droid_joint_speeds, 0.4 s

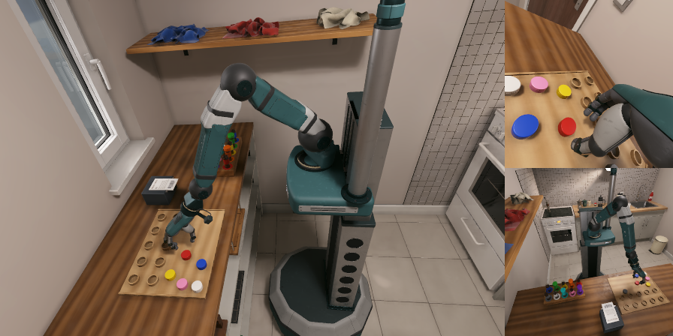R joints -28 39 118 -14 0, 518 261 71, 0 0 -100, 88 47 -1, 45, tips 15 17 125, 21 76 126, 4 77 126. Torso joints 727. Base. Camera 118 817 870, 16 -76 -62, -99 -13 -10

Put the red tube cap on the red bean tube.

[-0.04, 0.11, -0.07, -0.04, 0.00, 0.54, 0.000, 0.000, 0.000, 0.000, 0.000, 0.000, 0.000, 0.000, 0.000, 0.000, 0.000, 0.000, 0.000]
